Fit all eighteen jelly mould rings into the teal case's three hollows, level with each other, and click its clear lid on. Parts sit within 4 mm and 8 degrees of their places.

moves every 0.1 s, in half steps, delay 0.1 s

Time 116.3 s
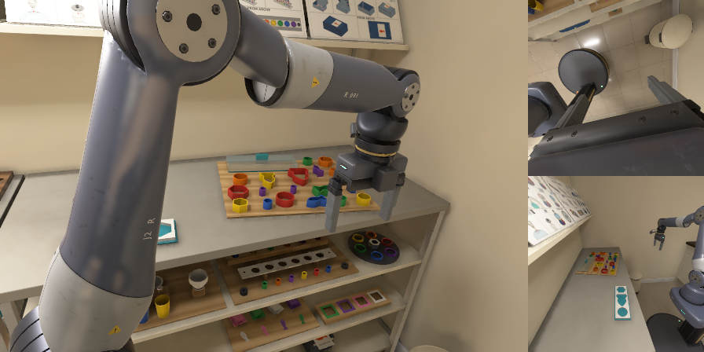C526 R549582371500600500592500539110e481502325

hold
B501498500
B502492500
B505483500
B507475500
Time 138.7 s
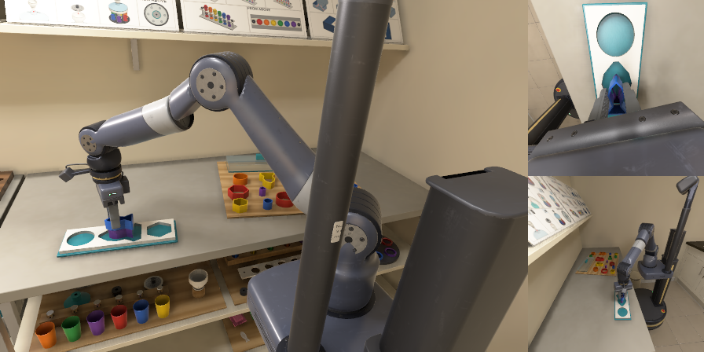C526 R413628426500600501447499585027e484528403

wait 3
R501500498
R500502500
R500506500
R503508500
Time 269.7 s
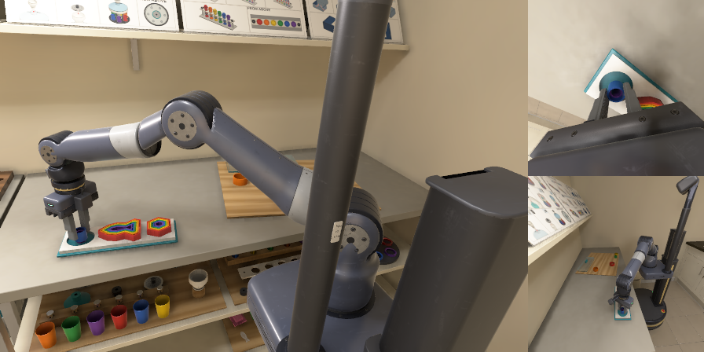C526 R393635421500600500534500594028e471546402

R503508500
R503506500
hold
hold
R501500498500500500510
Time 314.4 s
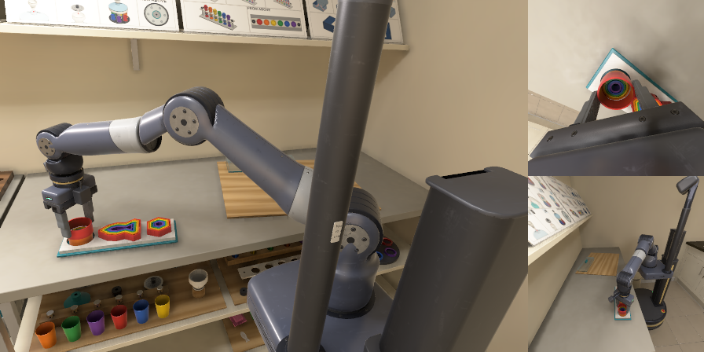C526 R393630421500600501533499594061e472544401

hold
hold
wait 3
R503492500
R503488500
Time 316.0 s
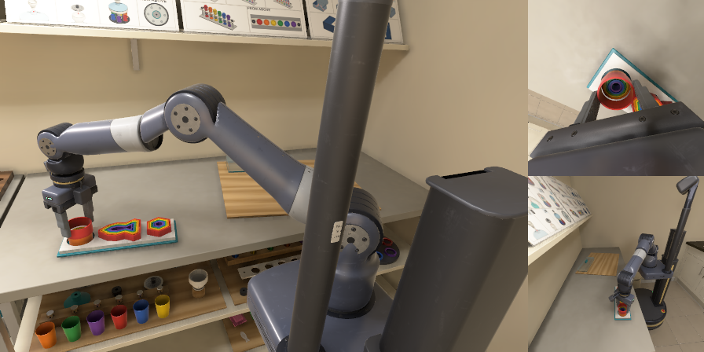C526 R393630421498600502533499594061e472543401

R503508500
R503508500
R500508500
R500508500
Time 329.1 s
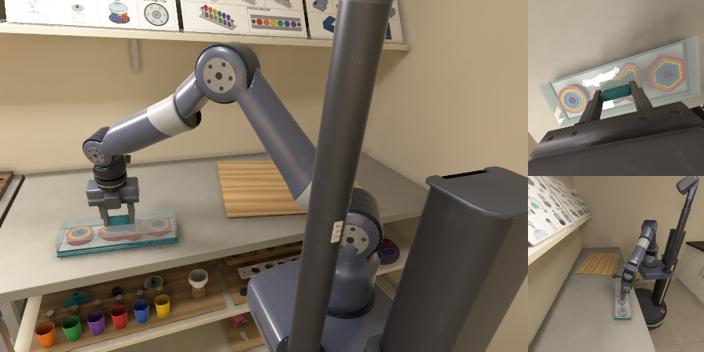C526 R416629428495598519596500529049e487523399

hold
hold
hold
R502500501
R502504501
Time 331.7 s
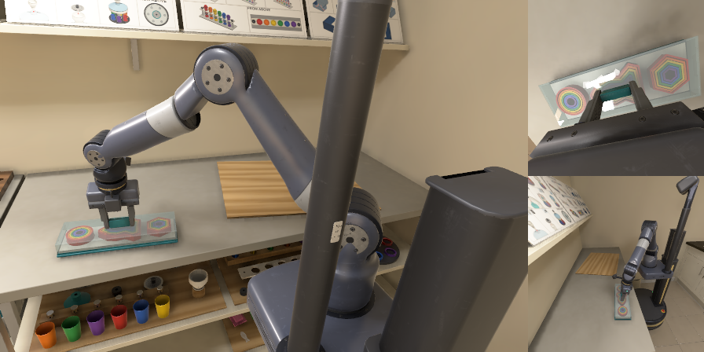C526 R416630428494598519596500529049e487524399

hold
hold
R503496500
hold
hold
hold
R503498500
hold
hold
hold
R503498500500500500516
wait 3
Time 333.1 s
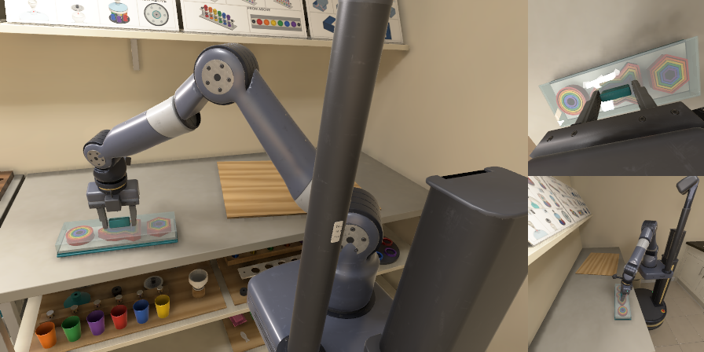C526 R416630428494598519596500529062e487524399

R503496500
R503482500
R504464498
R508442496
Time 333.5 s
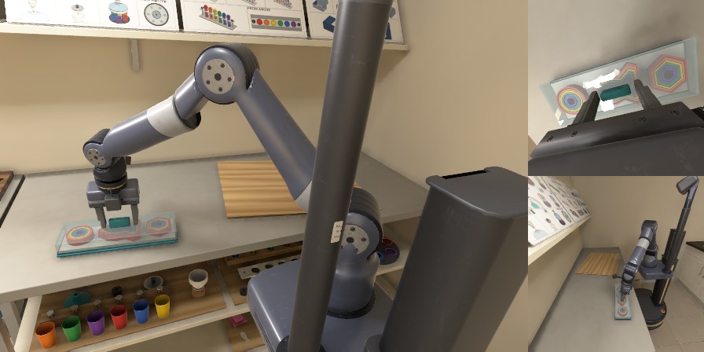C526 R416629428495598519596500529065e487523399

R518428493
R536424485
R555428477
R573438470
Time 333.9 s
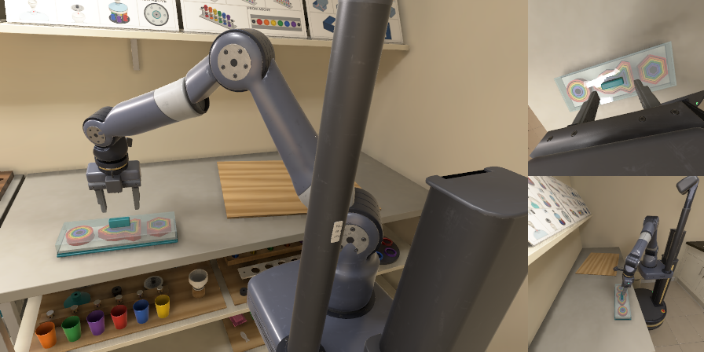C526 R420615426494598519596500529065e495516397

R583450467
R581466466
R573478470
R552488481
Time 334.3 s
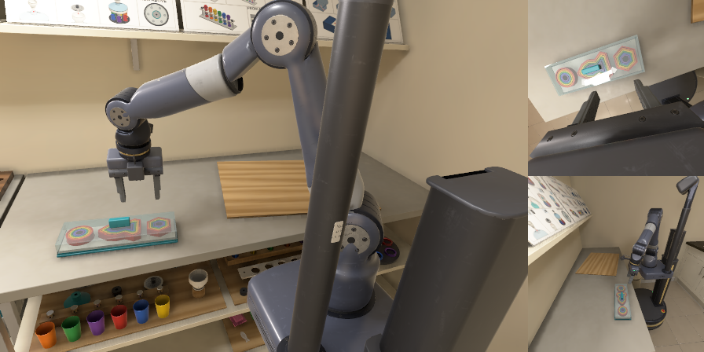C526 R436604420494598519596500529065e512505391

R531494488
R515498494
hold
hold
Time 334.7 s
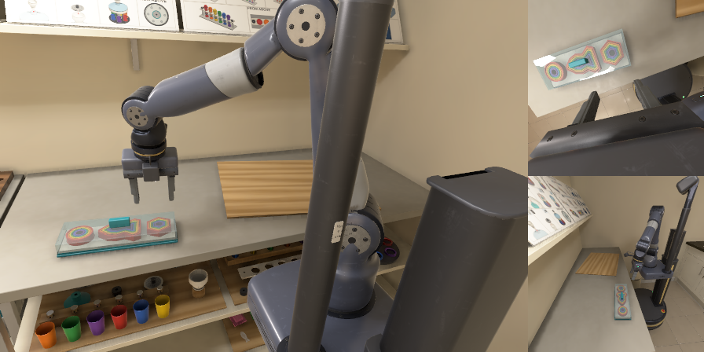C526 R443602416494598519596500529065e519502389

hold
hold
hold
hold
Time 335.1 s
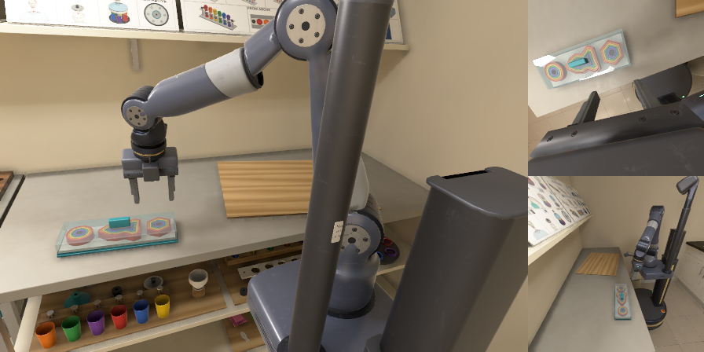C526 R443602416495598519596500529065e519502389

hold
hold
hold
hold
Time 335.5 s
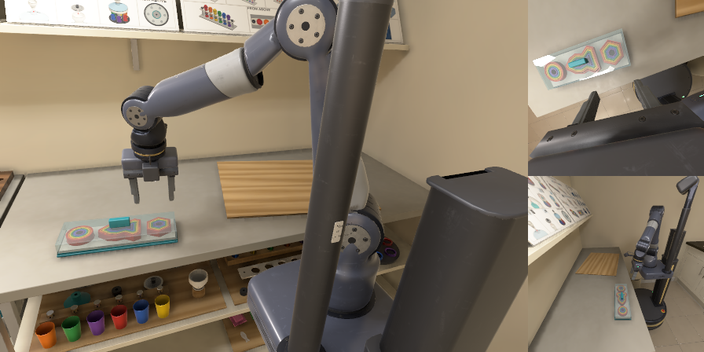C526 R443602416495598519596500529065e519502389

done
